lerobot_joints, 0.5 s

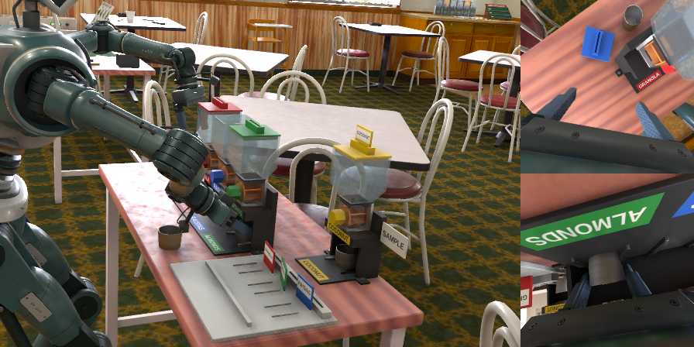R joints 73 49 -116 115 -3 -63 -72, 504 -205 37, 82 0 -57, 0 100 0, 56. L joints 98 52 -99 105 -87 71 6, 487 195 182, 17 -19 -97, -74 -68 1, 106. Torso joints 355. Base. Camera -74 -1553 667, 39 87 -31, 92 -38 8
{"right_j1.pos": 73.4, "right_j2.pos": 49.1, "right_j3.pos": -116.5, "right_j4.pos": 114.9, "right_j5.pos": -2.9, "right_j6.pos": -63.2, "right_j7.pos": -71.7, "right_grip.pos": 51, "left_j1.pos": 97.6, "left_j2.pos": 52.0, "left_j3.pos": -99.2, "left_j4.pos": 105.3, "left_j5.pos": -87.4, "left_j6.pos": 70.8, "left_j7.pos": 5.6, "left_grip.pos": 96, "t1.pos": 354.8, "forward.pos": 0.0, "left.pos": 0.0, "turn_left.pos": 0.0}

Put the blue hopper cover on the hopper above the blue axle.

{"right_j1.pos": 71.7, "right_j2.pos": 53.1, "right_j3.pos": -118.1, "right_j4.pos": 124.3, "right_j5.pos": -7.0, "right_j6.pos": -69.7, "right_j7.pos": -71.1, "right_grip.pos": 63, "left_j1.pos": 91.2, "left_j2.pos": 36.4, "left_j3.pos": -100.7, "left_j4.pos": 83.2, "left_j5.pos": -87.8, "left_j6.pos": 65.1, "left_j7.pos": -1.0, "left_grip.pos": 40, "t1.pos": 355.7, "forward.pos": 0.1, "left.pos": 0.0, "turn_left.pos": 0.0}
